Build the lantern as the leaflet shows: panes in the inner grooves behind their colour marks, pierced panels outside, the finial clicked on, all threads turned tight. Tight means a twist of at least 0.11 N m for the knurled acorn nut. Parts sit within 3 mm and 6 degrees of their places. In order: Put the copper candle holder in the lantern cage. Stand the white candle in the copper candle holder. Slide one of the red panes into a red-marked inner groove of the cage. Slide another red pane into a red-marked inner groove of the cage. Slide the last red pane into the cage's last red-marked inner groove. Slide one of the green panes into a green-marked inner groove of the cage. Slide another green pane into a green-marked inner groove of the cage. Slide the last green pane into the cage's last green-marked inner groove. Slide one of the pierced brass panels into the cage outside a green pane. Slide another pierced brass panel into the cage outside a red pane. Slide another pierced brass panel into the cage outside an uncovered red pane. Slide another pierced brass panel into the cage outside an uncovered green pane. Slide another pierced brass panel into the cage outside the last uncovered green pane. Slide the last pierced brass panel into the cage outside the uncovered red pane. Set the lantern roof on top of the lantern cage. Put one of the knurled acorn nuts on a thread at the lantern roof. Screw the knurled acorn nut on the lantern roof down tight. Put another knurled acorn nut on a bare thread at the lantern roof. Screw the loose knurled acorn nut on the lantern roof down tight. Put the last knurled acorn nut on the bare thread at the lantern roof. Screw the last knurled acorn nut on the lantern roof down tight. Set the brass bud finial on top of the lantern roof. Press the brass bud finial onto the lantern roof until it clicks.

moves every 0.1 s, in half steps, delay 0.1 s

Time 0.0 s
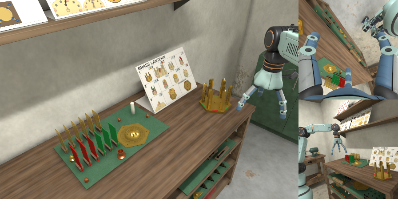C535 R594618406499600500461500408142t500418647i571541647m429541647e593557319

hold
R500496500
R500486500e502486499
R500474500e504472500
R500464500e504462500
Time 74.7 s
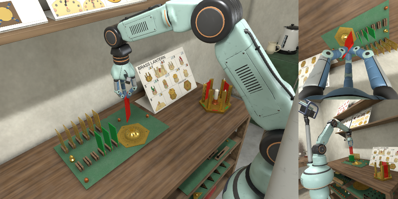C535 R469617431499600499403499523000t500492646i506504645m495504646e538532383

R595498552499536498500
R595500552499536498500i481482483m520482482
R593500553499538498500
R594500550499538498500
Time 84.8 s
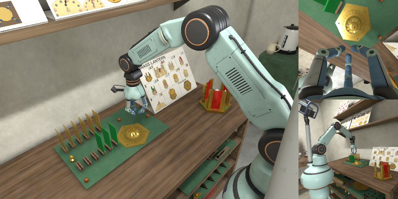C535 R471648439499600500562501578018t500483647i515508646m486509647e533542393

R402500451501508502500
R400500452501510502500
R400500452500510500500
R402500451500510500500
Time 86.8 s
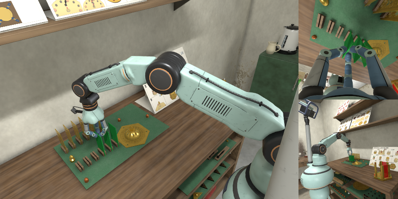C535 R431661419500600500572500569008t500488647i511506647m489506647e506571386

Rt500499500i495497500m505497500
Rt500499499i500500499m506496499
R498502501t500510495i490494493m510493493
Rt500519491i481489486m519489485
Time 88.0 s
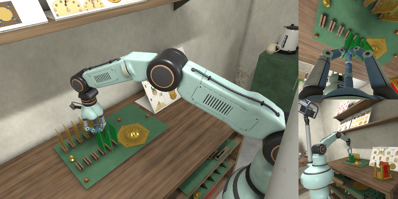C535 R431655419500600500572500569000t500492646i506504645m495504646e507568386

R500500500
hold
R500498500
R502488499
R505472498500502500500
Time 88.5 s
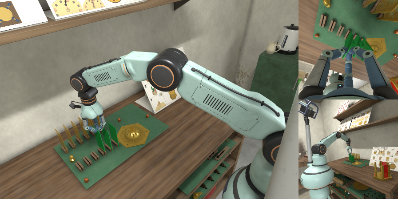C535 R431654419500600500572500569000t500492646i506504645m495504646e507568386

R509446496500504500500
R513424494500506500500
R518406496500506500500
R528400499500508500500
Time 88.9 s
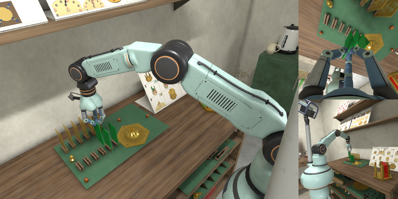C535 R433641419500600500575500567000t500492646i506504645m495504646e510561384

R544406511500510500500
R559420524500510500500
R573442536499508498500
R584462546499508498500
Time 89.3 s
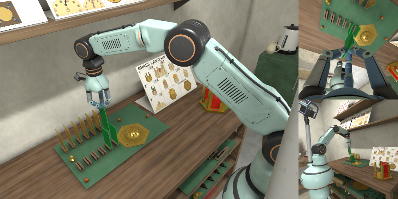C535 R443622422499600500579501561000t500492646i506504645m495504646e520548383

R590480555500510500500
R590492556500508500500
R589498557499506498500
R589500559499508498500
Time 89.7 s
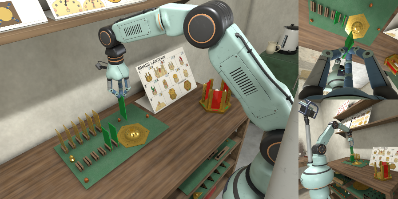C535 R463618434499600500583501556000t500492646i506504645m495504646e532537385

R590500556500508500500
R591500558502508499500
R590500556502508499500
R589500557500508500500
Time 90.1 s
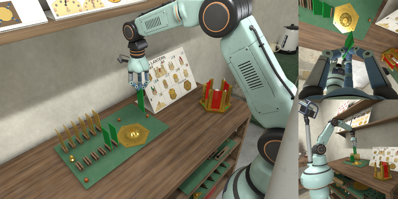C535 R483618447499600500586501551000t500492646i506504645m495504646e543532388

R590498556499508498500
R591500558499506498500
R591500558502506499500t500521487m521485482
R589500557502508499500
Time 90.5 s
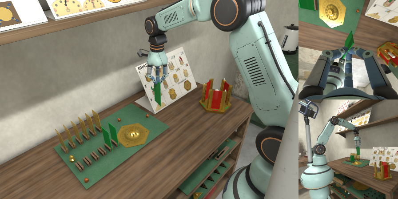C535 R503618460498600500588502547000t500492646i506504645m495504646e551530392

R589500557500508500500
R589500557500508500500
R591500558502508499500
R589500557501508497500
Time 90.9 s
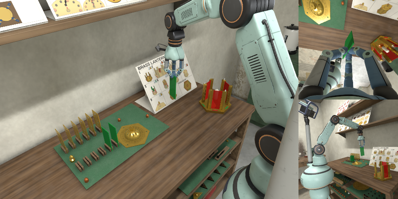C535 R522618472498600500591502541000t500492646i506505645m495504646e559530396

R589498557499508498500
R589500557500508500500
R589500559502506499500
R589500559502506499500
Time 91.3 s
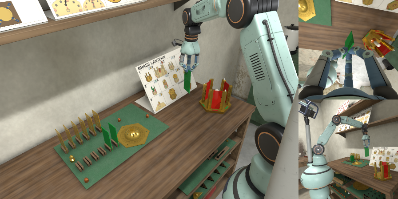C535 R542618485498600500593502536000t500492646i506505645m495504646e565532403

R589500557500508500500
R589500557500508500500
R588500555500508500500
R584504552502508499500
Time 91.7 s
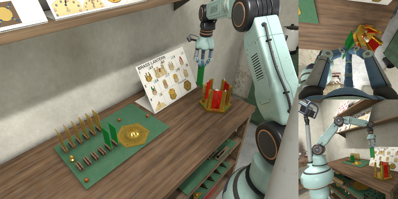C535 R562618498497600500595503530000t500492646i506504645m495504646e572538412

R568518545502506499500
R547530532
R525532517
R510528507
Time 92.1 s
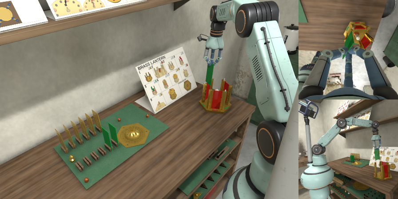C535 R575623507497600500596503527000t500492646i506505645m495504646e579546421

R502518499
hold
hold
hold
hold
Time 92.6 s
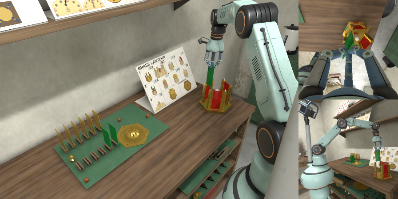C535 R576626507497600501596502527000t500492646i506505645m495504646e579546421

R497500499
R497504497
R498508496t499521486m521486483
R499508498
R500508500500502500500
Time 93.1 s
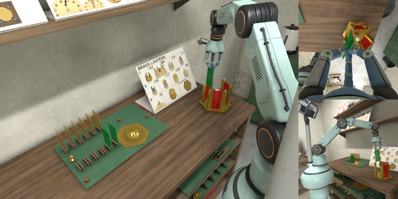C535 R575627506497600501596502527000t500492646i506505645m495504646e579546421

R500510500
R500508500500500500500
hold
hold
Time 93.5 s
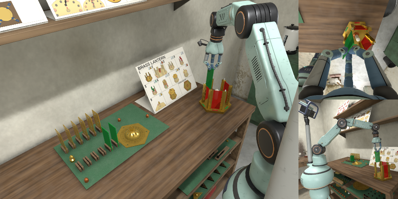C535 R575629506497600501596502527000t500492646i506505645m495505646e579547421

R500500500
hold
R500506500
R500514500
R500530500
R500546500
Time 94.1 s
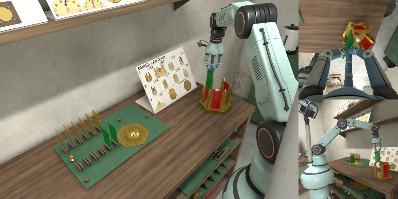C535 R575630506497600501596502527000t500492646i506505645m495505646e579547421

R498554501
R498558501
R500558500
R500558500
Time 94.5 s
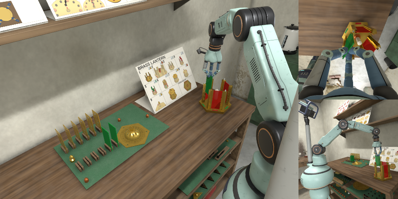C535 R575642507497600500596502527000t500492646i506505645m495505646e579550424

R500558500498500501500
R501558502
R500550500
R500536500
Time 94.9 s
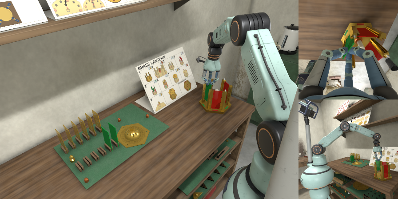C535 R575655507497600500596503526000t500492646i506505645m495505646e579556428

R498518501
hold
R499502498
hold
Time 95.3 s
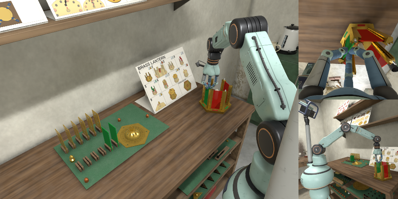C535 R575660507497600500596503526000t500492646i506505645m495505646e578558429

Rt499521487m520485484
Rt500511494i488492492m511492493
Rt500500499i499500500m501500500
Rt500498500i502501500m498501500
Rt500496500i503501500m497501500
Rt500496500i503501499m496501499
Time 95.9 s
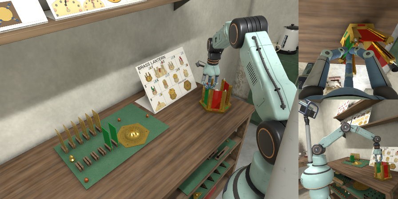C535 R575660507497600500596503526003t500490646i507507646m494506647e578558429

hold
Rt500499500
Rm498500500
hold
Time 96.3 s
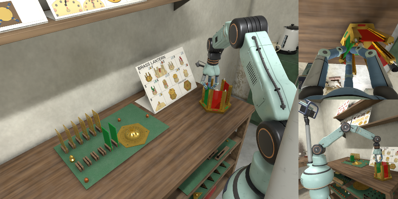C535 R575660507497600500596503526010t500486646i510508645m490508646e578558429

hold
R500492500m500499500
R500478500m501500500
R500464500
R497452499500498500500m498501500
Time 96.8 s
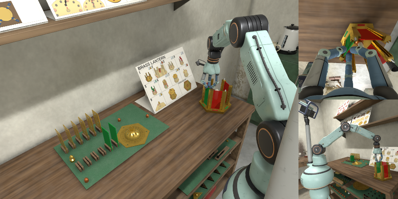C535 R575657507497600500596503526010t500486646i510508645m490508646e578557428

R486454493500488500500t500498500i503501501m496501500
R465468480500474500500t500497500i504501501
R444484468500458500500m497500500
R426494456502444499500m498500501
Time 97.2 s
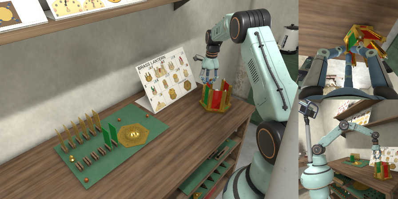C535 R570648504497600500592503540015t500484646i513508646m487509646e577552425

R417500449502438499500
R411500447500434500500
R409500448500432500500
R411498447500432500500
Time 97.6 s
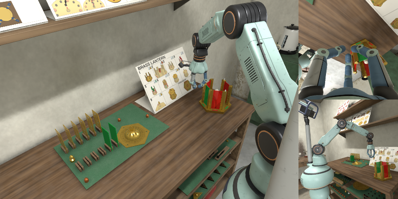C535 R551648493498600500563501578017t500484646i514509646m485509647e568545418

R410498445500432500500
R409498448500432500500
R409500448500432500500
R409500448500432500500
